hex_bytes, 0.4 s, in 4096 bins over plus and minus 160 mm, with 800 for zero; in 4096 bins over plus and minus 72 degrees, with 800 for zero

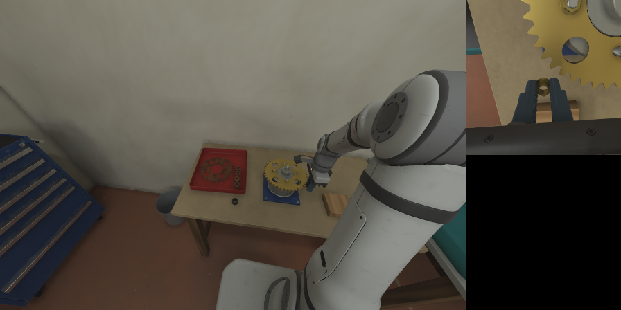R 329 548 405, 0 100 0, 14 0 99, 14. Base. Head 10 42. Camera 703, 0 67 74, 100 0 0

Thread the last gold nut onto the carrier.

946B2F6E18077FF37AFF7800800800800800
